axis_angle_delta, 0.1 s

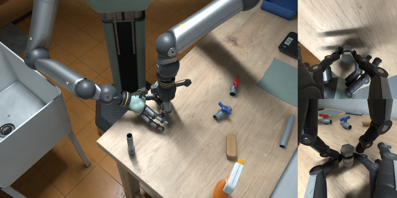R 507 140 51, 11 91 -39, 99 -10 4, 21, tips 0 -20 144, 23 78 145, 0 19 146, -23 78 145. L 508 143 80, 0 0 -100, 99 10 0, 35, tips 0 27 145, 23 -102 129, 0 -26 147, -23 -98 133. Camera 1068 32 940, -57 5 -82, 9 100 0

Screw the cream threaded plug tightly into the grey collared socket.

right position: 0.0 0.0 0.0; gripper: 0.6; thumb: 0.0 2.6 -1.3; index: 0.0 0.0 0.0; middle: 0.0 -4.0 -2.3; ring: 0.0 0.0 0.0
left position: 0.0 -0.1 0.0; rotation: 0.00 0.21 0.98 0.6; gripper: 3.5; thumb: 0.0 0.0 -0.1; index: 0.0 -0.1 0.0; middle: 0.0 -0.1 0.0; ring: 0.0 -0.4 -0.4
